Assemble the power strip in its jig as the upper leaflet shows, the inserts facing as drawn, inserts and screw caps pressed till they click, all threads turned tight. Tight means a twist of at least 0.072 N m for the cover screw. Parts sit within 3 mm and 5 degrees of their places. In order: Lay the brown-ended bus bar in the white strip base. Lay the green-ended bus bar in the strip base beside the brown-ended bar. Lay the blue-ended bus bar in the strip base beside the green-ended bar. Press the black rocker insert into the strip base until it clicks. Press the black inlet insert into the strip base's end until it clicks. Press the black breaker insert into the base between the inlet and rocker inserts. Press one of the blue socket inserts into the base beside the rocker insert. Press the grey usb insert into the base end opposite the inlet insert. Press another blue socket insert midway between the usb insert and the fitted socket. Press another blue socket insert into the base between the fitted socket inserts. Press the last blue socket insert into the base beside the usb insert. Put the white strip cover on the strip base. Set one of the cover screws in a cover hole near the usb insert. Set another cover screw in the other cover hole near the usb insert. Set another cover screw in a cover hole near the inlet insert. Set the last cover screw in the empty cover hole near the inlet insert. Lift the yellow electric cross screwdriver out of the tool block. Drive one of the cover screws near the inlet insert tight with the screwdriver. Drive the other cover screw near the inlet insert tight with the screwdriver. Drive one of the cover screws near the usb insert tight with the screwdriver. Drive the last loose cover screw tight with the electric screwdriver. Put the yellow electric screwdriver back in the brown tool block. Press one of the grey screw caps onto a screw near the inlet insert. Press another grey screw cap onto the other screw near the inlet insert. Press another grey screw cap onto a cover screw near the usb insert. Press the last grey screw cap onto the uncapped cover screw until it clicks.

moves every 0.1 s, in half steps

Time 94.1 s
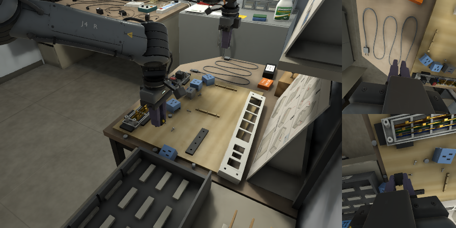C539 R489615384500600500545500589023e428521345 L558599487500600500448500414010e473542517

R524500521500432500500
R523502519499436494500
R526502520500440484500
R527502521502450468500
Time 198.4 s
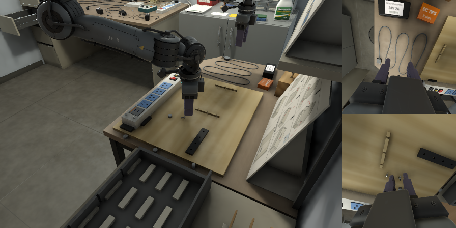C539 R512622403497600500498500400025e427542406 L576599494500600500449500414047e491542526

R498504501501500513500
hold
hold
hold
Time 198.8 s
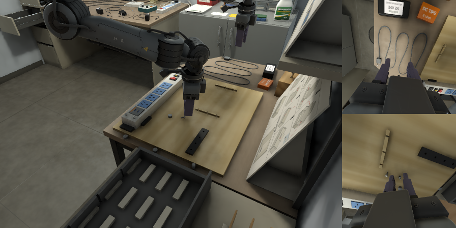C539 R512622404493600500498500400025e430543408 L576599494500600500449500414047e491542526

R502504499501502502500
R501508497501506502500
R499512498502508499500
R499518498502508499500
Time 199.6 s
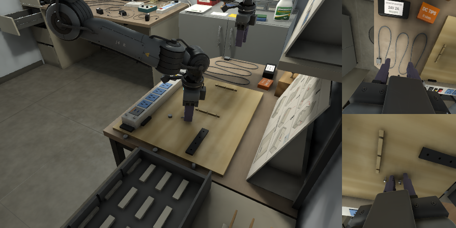C539 R512628403493600502491501400025e432543408 L576599494500600500449500414047e491542526

hold
hold
R500500500
hold
hold
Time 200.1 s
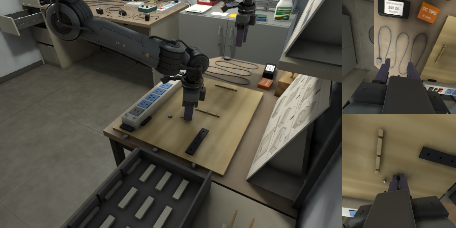C539 R512628403493600502491501400008e432543408 L576599494500600500449500414047e491542526

hold
R500494500
R500486500
R500476500
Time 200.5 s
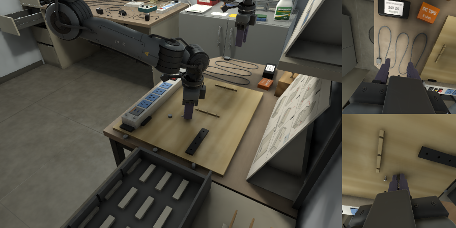C539 R512626403493600502491501400008e432543408 L576599494500600500449500414047e491542526

R501466502500498500500
R501460509500492496500
R504462519499486491500
R505472536500474484500
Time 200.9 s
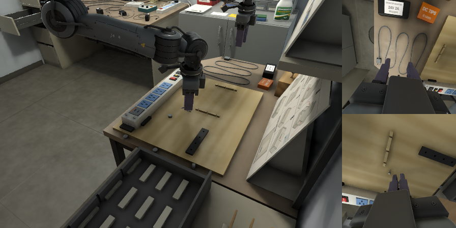C539 R513618406498600501499501400008e428542410 L576599494500600500449500414047e491542526

R510480555501462474500
R510486571505454466500
R511490580511448463500
R510492587513444464500
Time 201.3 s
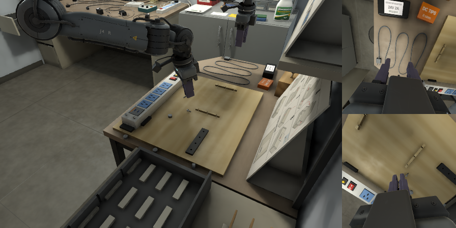C539 R515615422521597509535501406008e421539397 L576599494500600500449500414047e491542526

R510490590516444465500
R508488591522444466500
R506488592525444468500
R506488592527444472500
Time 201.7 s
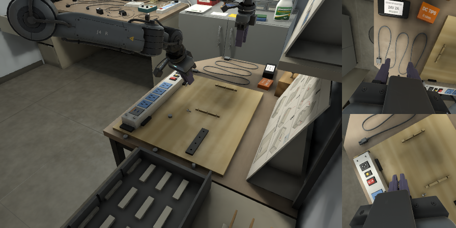C539 R516613442534587536571501430008e420537389 L576599494500600500449500414047e491542526

R504488593530444473500
R503486594533444478500
R499486592535444481500
R498486590537444485500
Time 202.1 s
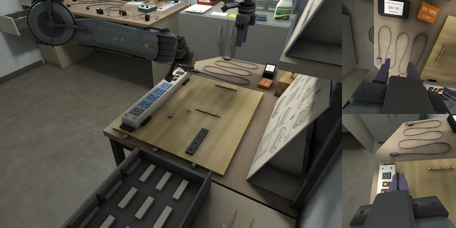C539 R516610462525569568594500465008e430539388 L576599494500600500449500414047e491542526

R498486585535446488500
R497490569531456493500
R497496553524466497500
R498502532516478500500
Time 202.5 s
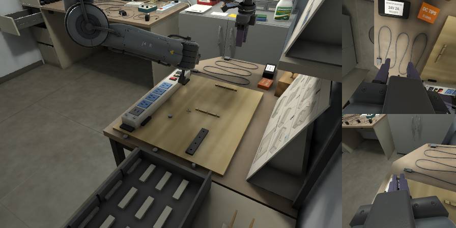C539 R515609476504552585600500495008e448542390 L576599494500600500449500414047e491542526

R500504516507488500500
hold
hold
hold
R500502500
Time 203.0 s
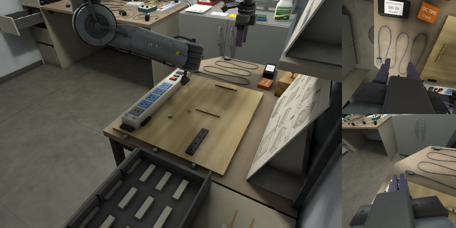C539 R515609477502550586600500498008e453543392 L576599494500600500449500414047e491542526

R502506499
R501512497
R499518498
R500518500
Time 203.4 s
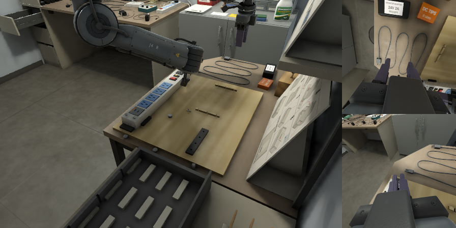C539 R515612477501550587600500498008e453543392 L576599494500600500449500414047e491542526

R501514502
R502512499
R500508500
R500506500
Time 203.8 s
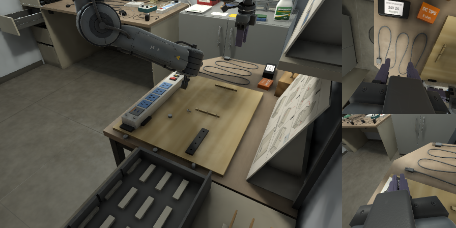C539 R515614477502550587600500498008e455543393 L576599494500600500449500414047e491542526

R500506500
hold
R500502500
R501502502
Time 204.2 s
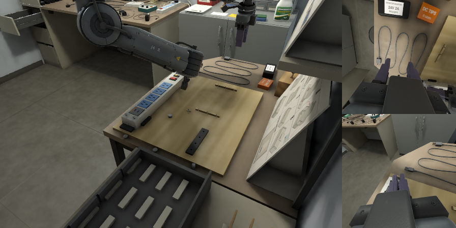C539 R515615477502550586600500498008e455543393 L576599494500600500449500414047e491542526

R499504503
hold
R500502500
R499504498
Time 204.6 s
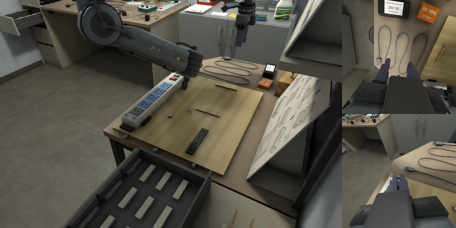C539 R515616477502550586600500498008e455543393 L576599494500600500449500414047e491542526

R499506498
R499506498
R500504500
R500504500
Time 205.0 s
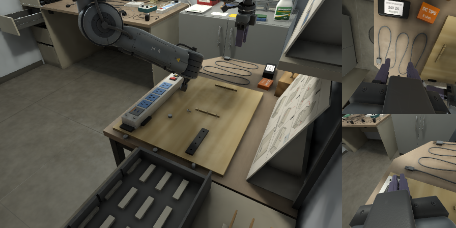C539 R515617477502550587600500498008e456543393 L576599494500600500449500414047e491542526

hold
hold
R499504498500500500508
R500504496
R499502494
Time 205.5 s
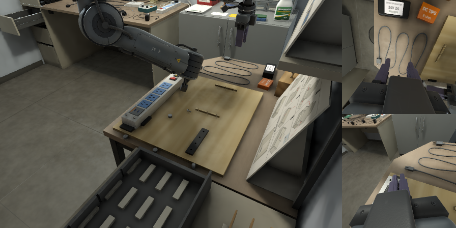C539 R515617477501549587600500498008e456543393 L576599494500600500449500414047e491542526

R500502493
R500500496
R500500496500502500510
R500500496500502500505
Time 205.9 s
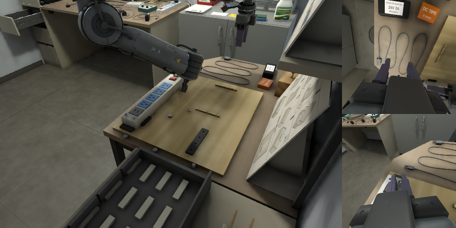C539 R515617476502550587600500498019e455543393 L576599494500600500449500414047e491542526

R499498498500500500506
R499492498
R500486496497498499500
R496482481490490499500
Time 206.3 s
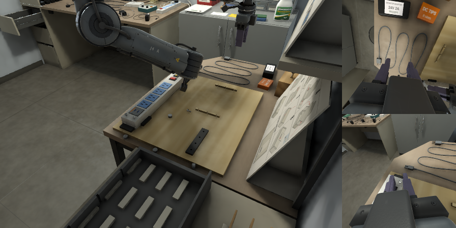C539 R515615475502550586600500498025e454543392 L576599494500600500449500414047e491542526

R494484466481482500500
R492492444471470499500
R488500426462460495500
R489506411459454490500
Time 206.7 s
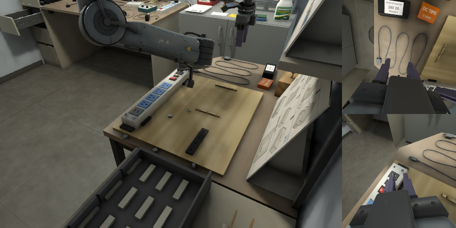C539 R513613464486567573598499519025e461540384 L576599494500600500449500414047e491542526

R488512407457452486500e567462441
R489514404455450483500e569454436
R493512399457450479500e558454442
R492510402460452475500e536460451
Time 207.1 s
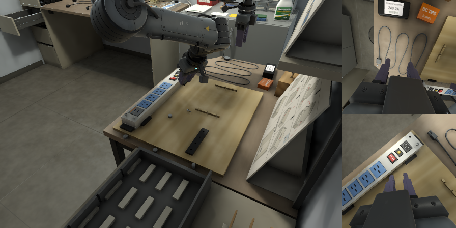C539 R511616442476589539584499554025e474531371 L576599494500600500449500414047e491542526

R494510404462452472500
R497510409465452469500
R501512416472456468500
R502514433479464473500e465486465
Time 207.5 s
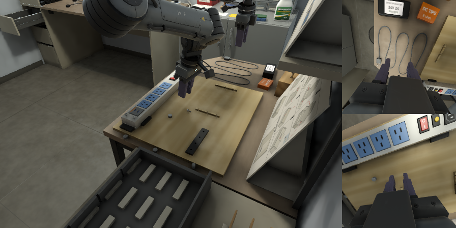C539 R510618425488599511563499578025e473525361 L576599494500600500449500414047e491542526

R501518451485474479500
R501516474493486488500
R500512488497494495500
R502508496
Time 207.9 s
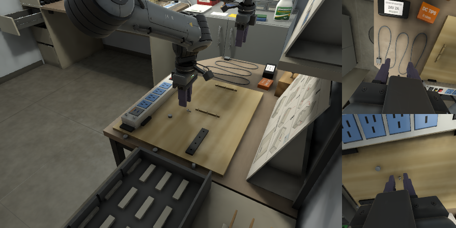C539 R510621415500600500549500587025e468523358 L576599494500600500449500414047e491542526

hold
hold
hold
R499506503
R500514500
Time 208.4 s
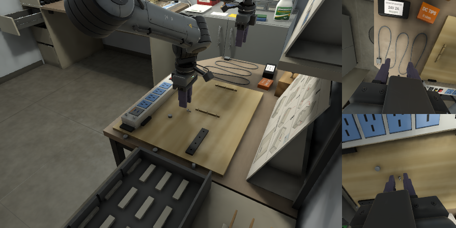C539 R510622415500600500549500587025e468523358 L576599494500600500449500414047e491542526

R499522498
R500526500
R500522500
R500514500500498500475
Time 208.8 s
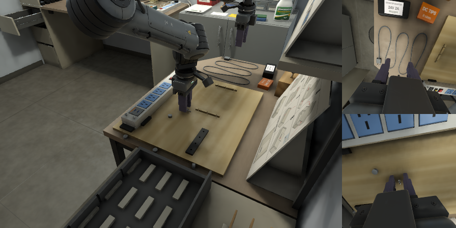C539 R510627415500600500549500587025e469524359 L576599494500600500449500414047e491542526

R499506498
R500502500
hold
hold
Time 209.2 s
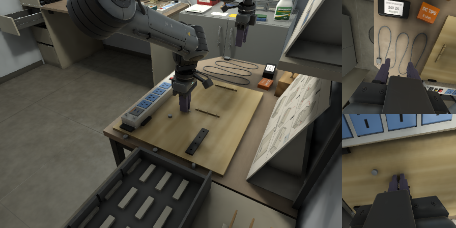C539 R510628415500600500548500588008e469525359 L576599494500600500449500414047e491542526

hold
R500498500
R500492500
R500486500
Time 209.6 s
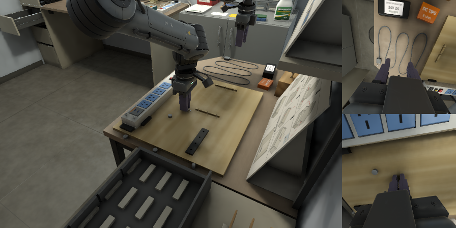C539 R510627415500600500548500588008e469524359 L576599494500600500449500414047e491542526

R500474500
R498462501501502502500
R497460511503510505500
R497464525506520510500
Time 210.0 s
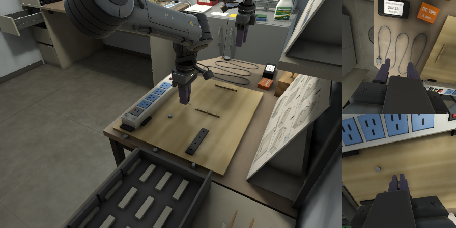C539 R510619417498600502553499585008e468523358 L576599494500600500449500414047e491542526

R493472546513536518500
R491480559518548522500
R491486571523554523500
R491488578528560523500
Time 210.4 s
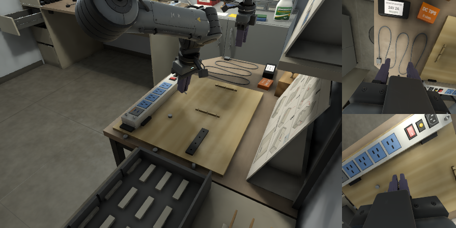C539 R508615430486597520580499560008e469528364 L576599494500600500449500414047e491542526

R492488580531562521500
R495488580534560517500
R496488579537560511500
R498486578536562506500
